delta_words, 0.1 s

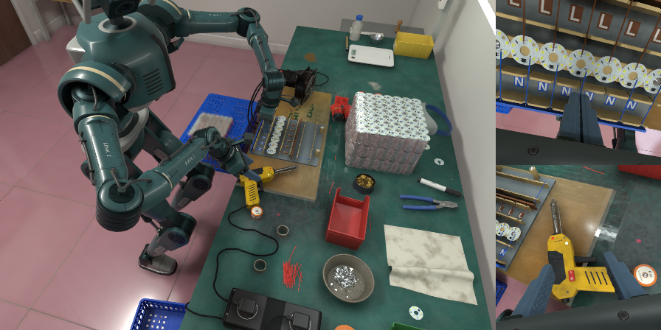R 22 767 693, 60 78 20, 31 1 -95, 62. L 77 829 956, -6 100 2, -26 0 -96, 1. Base. Camera 868, 1 73 68, 100 -1 0

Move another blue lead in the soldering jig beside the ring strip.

R right 0 tipaway 0 L down 9 away 1 open 3
